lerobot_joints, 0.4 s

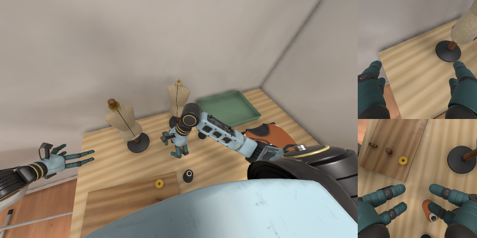R joints 14 30 -37 124 54 -97 42, 326 -56 190, -10 40 -91, 97 24 0, 36, tips 19 -26 111, 19 26 111, -19 26 111, -19 -26 111. L joints -25 104 -21 113 35 4 136, 450 361 187, 61 -36 -71, -50 -86 0, 112, tips 19 73 127, 19 -73 127, -19 -73 127, -19 73 127. Torso joints 799. Base. Head -19 55. Camera 121 -22 729, 54 -18 -82, -32 -95 0
{"right_j1.pos": 13.6, "right_j2.pos": 29.9, "right_j3.pos": -37.0, "right_j4.pos": 124.5, "right_j5.pos": 54.3, "right_j6.pos": -97.5, "right_j7.pos": 42.1, "right_grip.pos": 33, "right_thumb_x.pos": 18.6, "right_thumb_y.pos": -26.3, "right_thumb_z.pos": 110.9, "right_index_x.pos": 18.6, "right_index_y.pos": 26.3, "right_index_z.pos": 110.9, "right_middle_x.pos": -18.6, "right_middle_y.pos": 26.1, "right_middle_z.pos": 110.8, "right_ring_x.pos": -18.6, "right_ring_y.pos": -26.3, "right_ring_z.pos": 110.8, "left_j1.pos": -24.8, "left_j2.pos": 104.3, "left_j3.pos": -20.7, "left_j4.pos": 113.2, "left_j5.pos": 35.5, "left_j6.pos": 3.6, "left_j7.pos": 135.8, "left_grip.pos": 100, "left_thumb_x.pos": 19.1, "left_thumb_y.pos": 73.4, "left_thumb_z.pos": 127.2, "left_index_x.pos": 18.6, "left_index_y.pos": -73.3, "left_index_z.pos": 127.3, "left_middle_x.pos": -18.6, "left_middle_y.pos": -72.8, "left_middle_z.pos": 126.9, "left_ring_x.pos": -18.6, "left_ring_y.pos": 72.8, "left_ring_z.pos": 127.0, "t1.pos": 799.4, "forward.pos": 0.0, "left.pos": 0.0, "turn_left.pos": 0.0, "pan.pos": -18.7, "tilt.pos": 54.9}

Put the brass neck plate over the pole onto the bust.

{"right_j1.pos": 21.2, "right_j2.pos": 19.0, "right_j3.pos": -59.2, "right_j4.pos": 116.0, "right_j5.pos": 39.6, "right_j6.pos": -101.2, "right_j7.pos": 37.7, "right_grip.pos": 33, "right_thumb_x.pos": 18.5, "right_thumb_y.pos": -26.6, "right_thumb_z.pos": 110.4, "right_index_x.pos": 18.6, "right_index_y.pos": 26.9, "right_index_z.pos": 110.5, "right_middle_x.pos": -18.6, "right_middle_y.pos": 26.9, "right_middle_z.pos": 110.4, "right_ring_x.pos": -18.6, "right_ring_y.pos": -26.4, "right_ring_z.pos": 110.7, "left_j1.pos": -24.8, "left_j2.pos": 104.3, "left_j3.pos": -20.7, "left_j4.pos": 113.2, "left_j5.pos": 35.5, "left_j6.pos": 3.7, "left_j7.pos": 135.8, "left_grip.pos": 100, "left_thumb_x.pos": 19.2, "left_thumb_y.pos": 73.8, "left_thumb_z.pos": 126.5, "left_index_x.pos": 18.6, "left_index_y.pos": -73.3, "left_index_z.pos": 127.4, "left_middle_x.pos": -18.6, "left_middle_y.pos": -72.8, "left_middle_z.pos": 126.8, "left_ring_x.pos": -18.6, "left_ring_y.pos": 73.6, "left_ring_z.pos": 126.4, "t1.pos": 799.4, "forward.pos": 0.0, "left.pos": -0.1, "turn_left.pos": 0.0, "pan.pos": -18.7, "tilt.pos": 54.9}
